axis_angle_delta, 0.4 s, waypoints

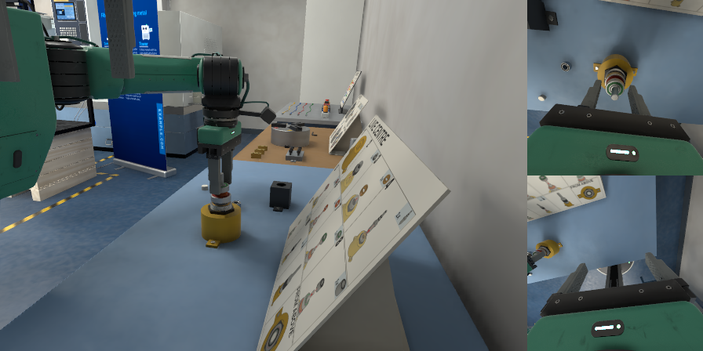R 446 -101 341, 0 -1 -100, 0 -100 1, 110. L 428 260 116, -1 1 -100, 0 -100 -1, 51. Base. Camera 665 -331 345, -23 92 -32, 97 26 4

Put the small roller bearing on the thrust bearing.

right position: 0.0 0.0 0.0
left position: -1.6 1.3 5.2; rotation: -0.95 -0.30 0.10 0.1
base: 0.0 0.0 0.0
